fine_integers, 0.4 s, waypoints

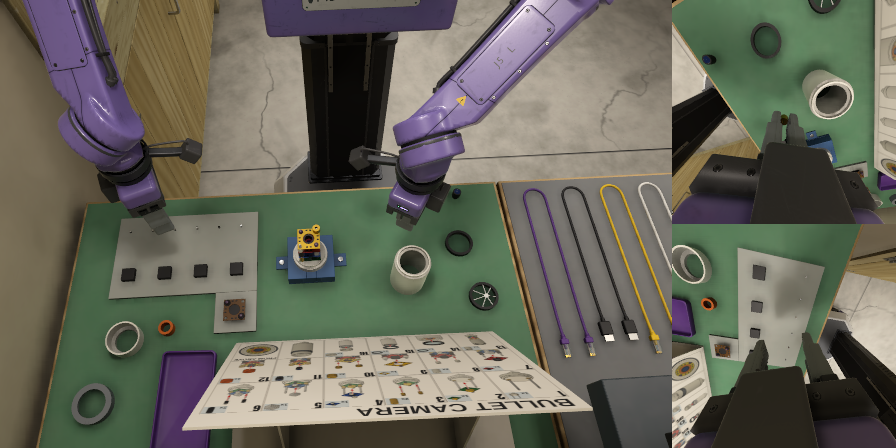R 440 -346 122, 0 0 -100, -93 -36 0, 50. L 463 54 96, 0 1 -100, 85 -53 -1, 11. Base. Camera 833 -86 796, -46 3 -89, 6 100 0
44020,-34568,12162,-25869,17822,-66,5026,46347,5373,9613,-27440,-15163,-9,1069,0,0,0

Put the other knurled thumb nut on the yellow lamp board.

44038,-34553,12160,-25866,17819,-51,5026,49283,-7380,13296,-27646,-14749,17,883,-7,1,-4
